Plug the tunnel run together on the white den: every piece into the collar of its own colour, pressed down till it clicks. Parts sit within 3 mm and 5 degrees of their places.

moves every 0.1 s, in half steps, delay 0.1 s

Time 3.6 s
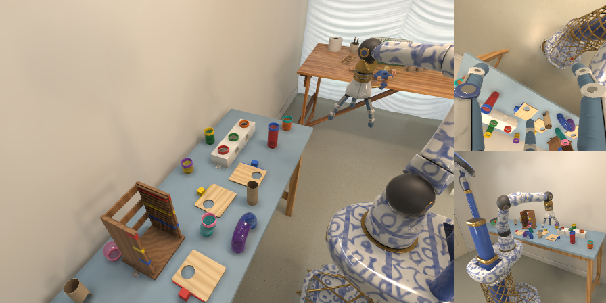C540 R617645477500600500461500408142t500418647i571541647m429541647e660576408

hold
R500494500
R500480500e500482500
R500464500e500464500
R500454500e500456500
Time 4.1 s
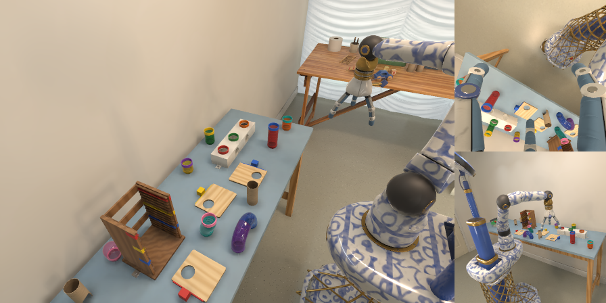C540 R617642477501600500461500408142t500418647i571541647m429541647e660575408

R500454500e500458500
R500460500e500458500
R500476500e501466502
hold
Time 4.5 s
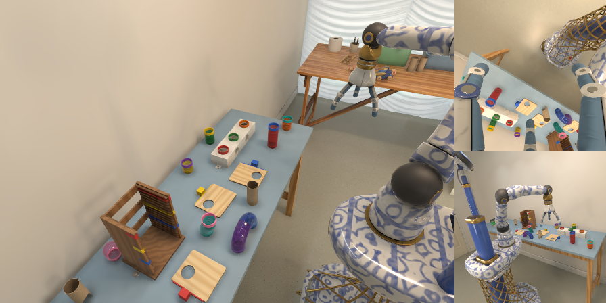C540 R617633477501600500461500408142t500418647i571541647m429541647e660565408

hold
hold
hold
hold
B501499500
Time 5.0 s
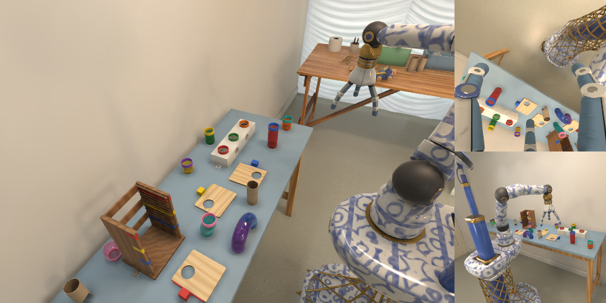C540 R617632477501600500461500408142t500418647i571541647m429541647e660563408

B507495499
B515490497
B523484496
B529479494
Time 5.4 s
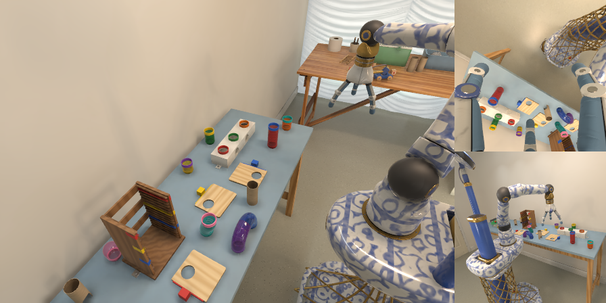C540 R615632479500600500460500408142t500418647i571541647m429541647e658563411

B535475493
B540471492
B544468492
B547466492
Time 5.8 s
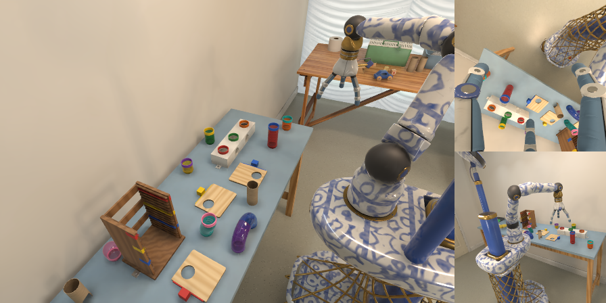C540 R607632498501600500458500409142t500418647i571541647m429541647e649563426

B548466491
B547467491
B544468492
B541470492
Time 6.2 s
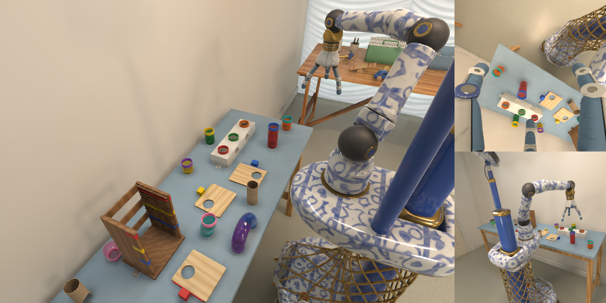C540 R598632518501600500456500410142t500418647i571541647m429541647e638563448

B537473493
B532478494
B525483496
B517488497
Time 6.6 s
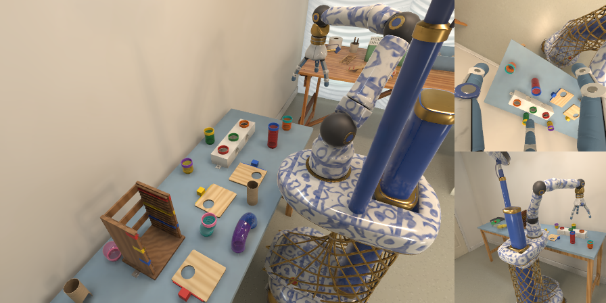C540 R590632537501600499454500411142t500418647i571541647m429541647e629563465

B509493498
R501498498
hold
hold
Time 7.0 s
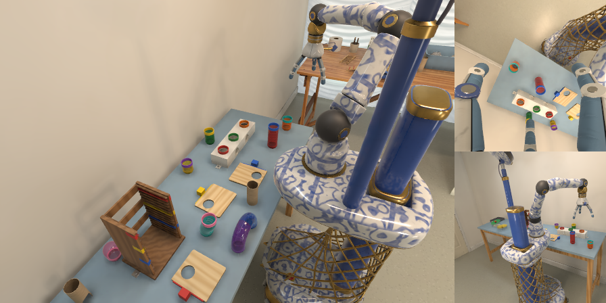C540 R589632541501600500454500411142t500418647i571541647m429541647e627563470

hold
hold
R491528511500506500500t500505500i495497500m505497500
R482558526500514500500t500511500i491495500m509495500
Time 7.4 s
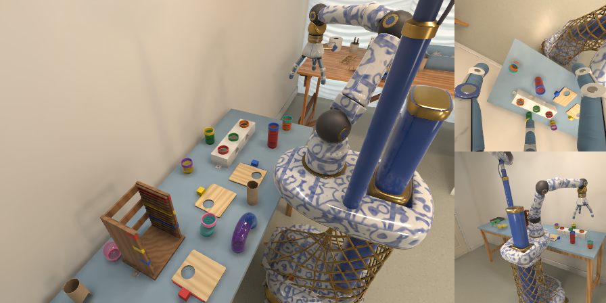C540 R589633541501600500453500412142t500418647i571541647m429541647e627563470

R476578535500518500500t500512500i490494500m510494500
R476584535500522500500t500510500i491495500m509495500
R475586536502526501500t500507500i491495500m509495500
R473588538502526501500t500505500i491495500m509495500
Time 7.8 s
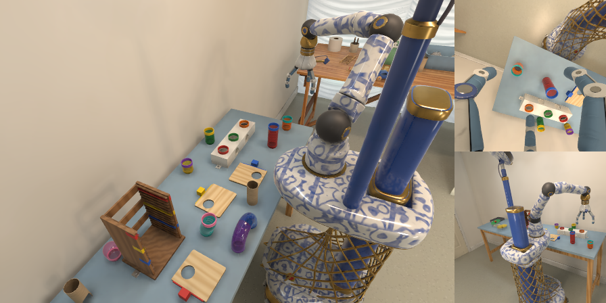C540 R584650548501600499441499420120t500432647i559534647m441534647e625568480

R475590536502526499500t500505500i491495500m509495500
R475590536502528499500t500506500i491495500m509495500
R475588536502528501500t500507500i491495500m509495500
R476588535502526501500t500508500i491494500m509494500
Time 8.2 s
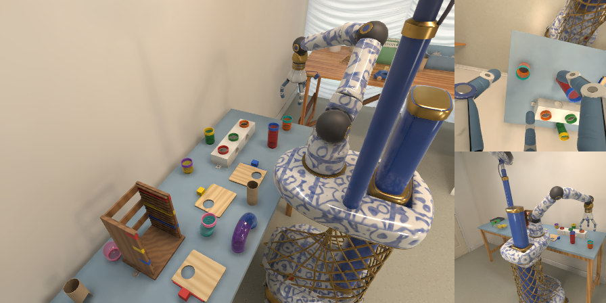C540 R579667555501600499427500431102t500438647i550529647m450529647e622576493

R478586533502522499500t500508500i490494500m510494500
R481582528500518500500t500508500i496498500m504497500
R487570520502512501500t500508500i496498500m504498500e482536534
R493554512502506501500t500508500i497498500m503498500
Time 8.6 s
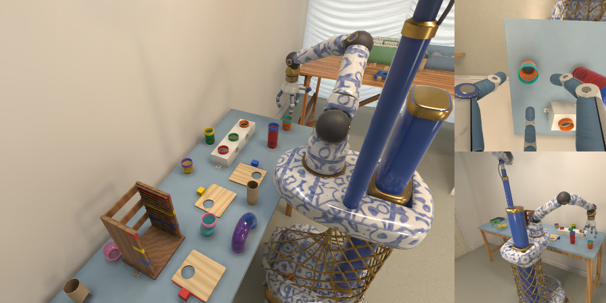C540 R574688563500600499416499445080t500448647i540523647m460523647e618587505

R495536504502502499500t500501500i498499500m502499500
R498522501t500512497i482489495m518490495
R500510500t500502500i498499500m502499500
Rt500509499i491495498m509495498
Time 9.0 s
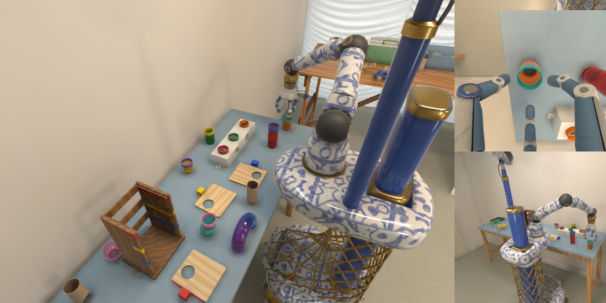C540 R573695564500600500416500446060t500457646i531518646m469518645e616592508

Rt500499501i507505502m493504502
hold
hold
R506514498m497502500
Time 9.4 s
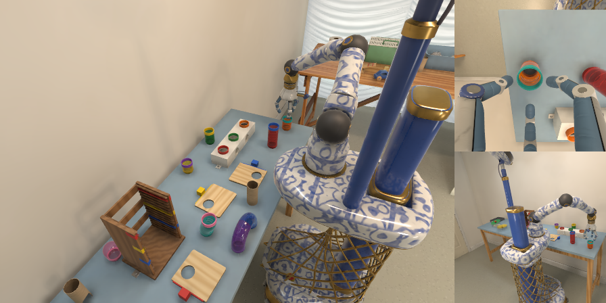C540 R573695564500600500416500446064t500459647i534520647m466520647e616592508

R512532497
R510544497i501500500
R503544497
R499538498
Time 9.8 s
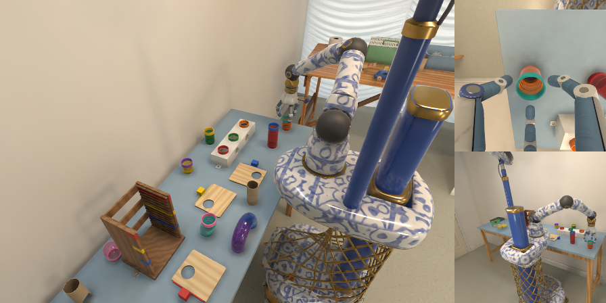C540 R575702564500600500416500446067t500458647i536521647m464521647e617595510

R500528500
R500516500
R500506500
R500502500
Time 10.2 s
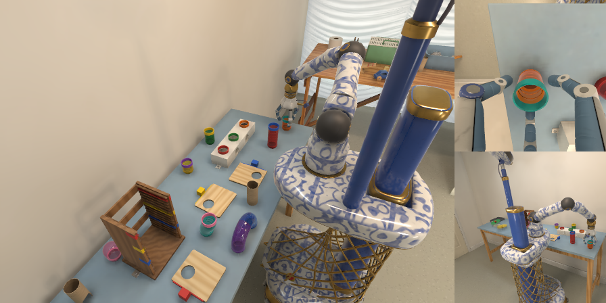C540 R575708563500600500416500446068t500458647i536521647m464521647e617599512

hold
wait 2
Rt500505500i495497500m504498500
R500500500
Rt500505500m504497500
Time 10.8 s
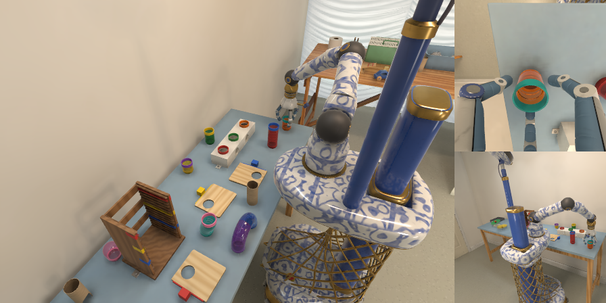C540 R575708563500600500416500446066t500459647i536521647m464521647e617599512

R500498500t500505500i495497500m504497500
Rt500505500i495497500m504497500
Rt500505500i495497500m505498500
Rt500505500i495497500m505498500
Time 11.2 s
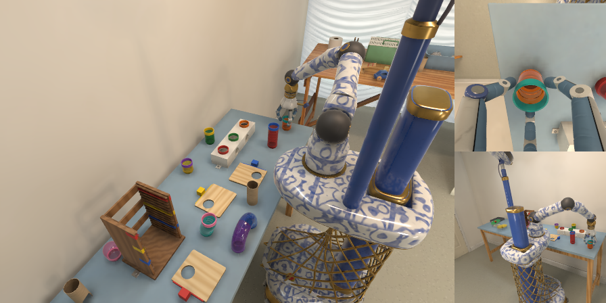C540 R575708563500600500416500446053t500466647i529517647m469517647e617599512

Rt500505500i495497500m505498500
Rt500504499i495497498m504497499
R500494500t500509496i487492494m512492495
R500474500t500515494i479488490m520488491
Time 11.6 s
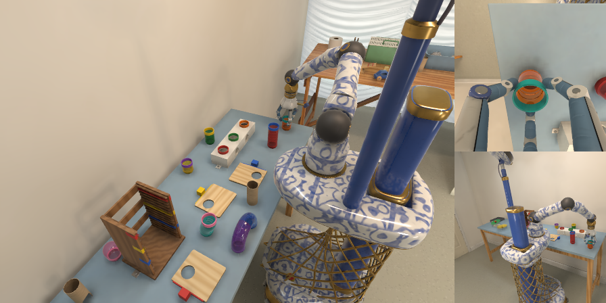C540 R575708563500600500416500446047t500469647i527516647m472516647e617599512

R493452498500502500500t500517493i479488490m521488490
R464440495500510500500t500516494
R430436494500520500500
R409438494500526500500e442462501
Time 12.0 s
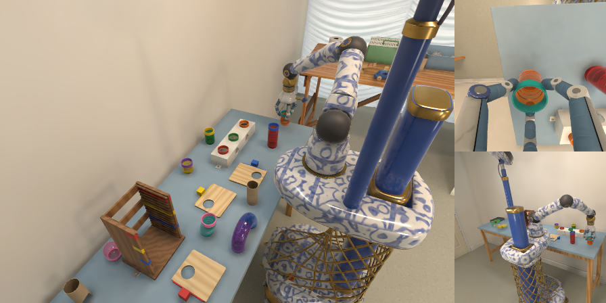C540 R570697563500600500413500451045t500469646i525515646m473516646e616594510

R407444492498528501500e436468503
R405446493498530501500
R405446493500530500500
R403448493500530500500
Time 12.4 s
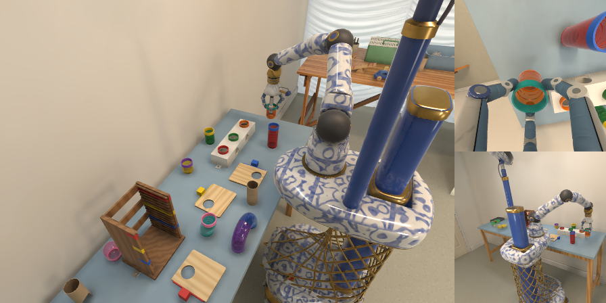C540 R552686562500600500405500468045t500469646i525515646m473516646e602587510

R403452493501532502500
R400462492501530502500
R398476490498528501500
R405500493498522501500e436528517
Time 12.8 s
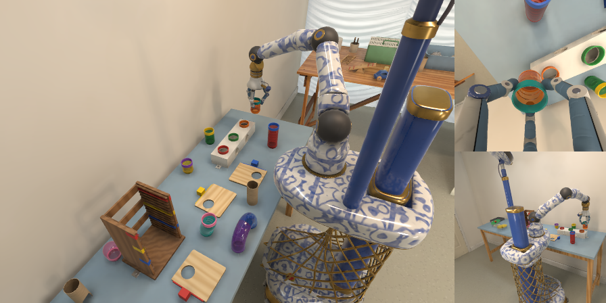C540 R528675560500600500400500494045t500469646i525515646m473516646e588584511

R420520495500518500500e449536518
R451530497
R477532498501504502500
R494524500
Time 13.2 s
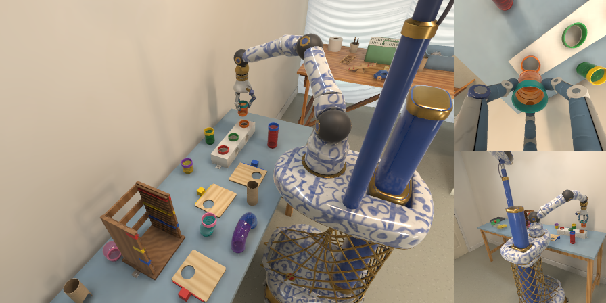C540 R513680559501600500400501505045t500469646i525515646m473516646e576591514

R498512501
R500504500
R500502500
hold
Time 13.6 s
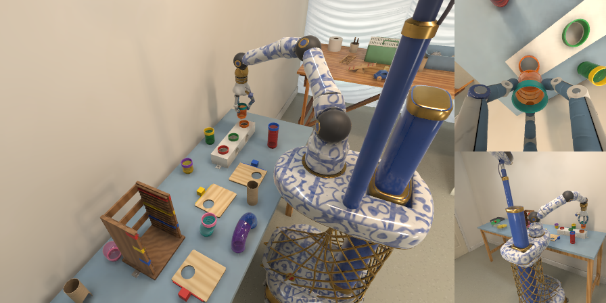C540 R513682559500600500400500505045t500469646i525515646m473516646e576593515

hold
hold
R508506490
R512514482
R514518482
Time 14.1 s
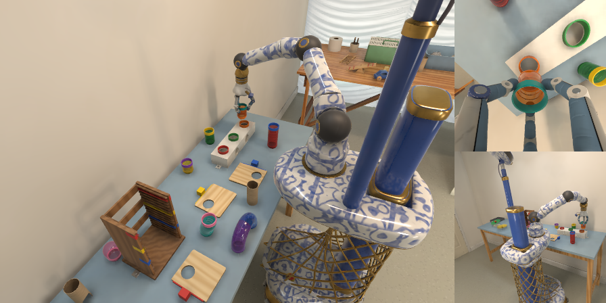C540 R513683558500600500400500505045t500469646i525515646m473516646e576592515

R510518485
R506518490
R503518495
R502518499
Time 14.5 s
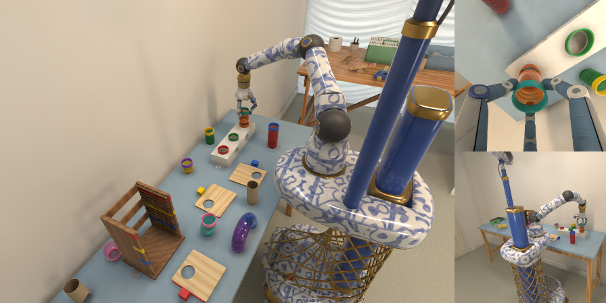C540 R516687555500600500400500505045t500469646i525515646m473516646e578592515

R500518500
R499518498
R500518500
hold
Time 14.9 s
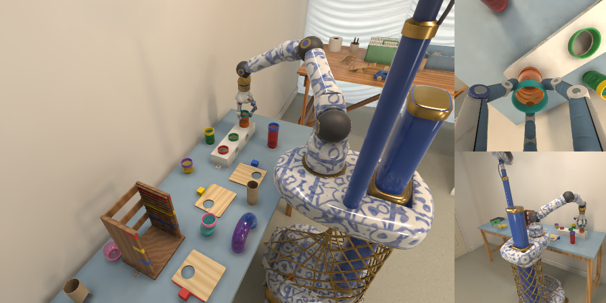C540 R516691555500600500400500505045t500469646i525515646m473516646e578594516

hold
R501506502i481488491m519487491
hold
Rt500519493i477486489m523485489
R500514500t500529486i466480478m534479478
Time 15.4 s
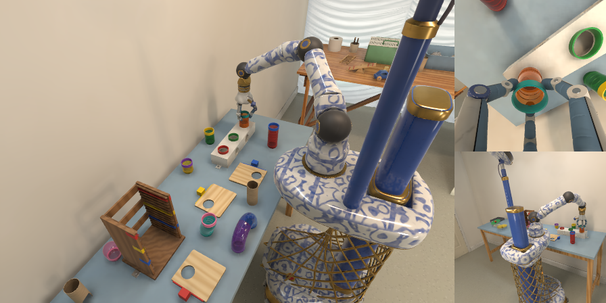C540 R516692555500600500400500505045t500469646i525515646m473515646e578594516

R502520499t500531485i464479476m536478477
R502526499m536478477
R501530502i464479476m536479477
R501532502e505524511
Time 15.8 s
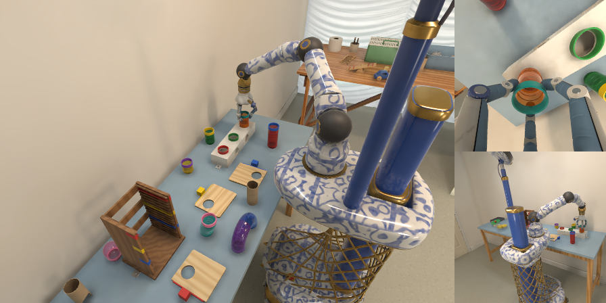C540 R516693555500600501400500505043t500471645i525515645m473516645e578595516

R501528502e509526512
R501516504
R501502504
R501496504
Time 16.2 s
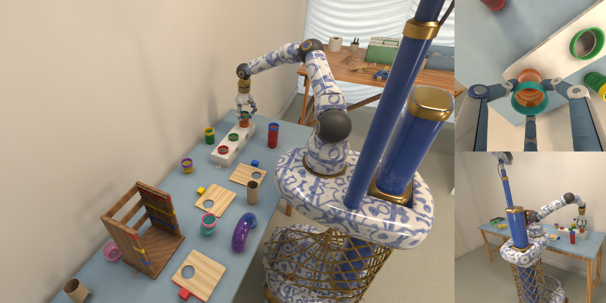C540 R516693555500600500400500505043t500470645i524514645m474516645e579597517

R501492502
R501492502
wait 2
R501496504t500516494i480488491m520488491
R501500504t500499500i499500500m501500500
